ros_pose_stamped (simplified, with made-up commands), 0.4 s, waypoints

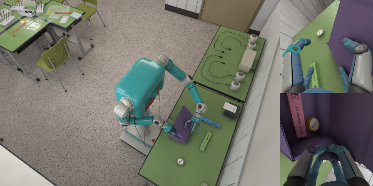R 409 -91 902, 82 11 -56, 47 -69 55, 2, tips 0 -8 123, 8 0 122, 0 8 122, -8 0 122. L 507 -2 925, 4 -82 -57, -98 -14 14, 99, tips 0 56 123, 56 0 123, 0 -57 123, -57 0 124. Base. Camera 523 -735 2501, -32 44 -84, 84 54 -4
right_pose: {position: {x: 0.4088, y: -0.0913, z: 0.9020}, orientation: {x: 0.802, y: 0.370, z: 0.449, w: 0.138}}
right_gripper: {position: 0.0022}
right_thumb: {thumb_x: 0.0000, thumb_y: -0.0077, thumb_z: 0.1227}
right_index: {index_x: 0.0076, index_y: 0.0000, index_z: 0.1221}
right_middle: {middle_x: 0.0000, middle_y: 0.0078, middle_z: 0.1222}
right_ring: {ring_x: -0.0080, ring_y: 0.0000, ring_z: 0.1224}
left_pose: {position: {x: 0.5073, y: -0.0019, z: 0.9250}, orientation: {x: 0.689, y: -0.555, z: 0.309, w: 0.348}}
left_gripper: {position: 0.0994}
left_thumb: {thumb_x: 0.0000, thumb_y: 0.0562, thumb_z: 0.1232}
left_index: {index_x: 0.0562, index_y: 0.0000, index_z: 0.1235}
left_middle: {middle_x: 0.0000, middle_y: -0.0566, middle_z: 0.1230}
left_ring: {ring_x: -0.0565, ring_y: 0.0000, ring_z: 0.1235}
base: {forward: 0.0000, left: 0.0000, turn_left: 0.000}

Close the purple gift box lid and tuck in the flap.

right_pose: {position: {x: 0.4074, y: -0.0934, z: 0.9007}, orientation: {x: 0.803, y: 0.373, z: 0.444, w: 0.136}}
right_gripper: {position: 0.0057}
right_thumb: {thumb_x: 0.0000, thumb_y: -0.0100, thumb_z: 0.1228}
right_index: {index_x: 0.0099, index_y: 0.0000, index_z: 0.1223}
right_middle: {middle_x: 0.0000, middle_y: 0.0101, middle_z: 0.1222}
right_ring: {ring_x: -0.0106, ring_y: 0.0000, ring_z: 0.1226}
left_pose: {position: {x: 0.5044, y: -0.0018, z: 0.9217}, orientation: {x: 0.691, y: -0.552, z: 0.316, w: 0.344}}
left_gripper: {position: 0.1004}
left_thumb: {thumb_x: 0.0000, thumb_y: 0.0574, thumb_z: 0.1232}
left_index: {index_x: 0.0562, index_y: 0.0000, index_z: 0.1232}
left_middle: {middle_x: 0.0000, middle_y: -0.0562, middle_z: 0.1229}
left_ring: {ring_x: -0.0569, ring_y: 0.0000, ring_z: 0.1235}
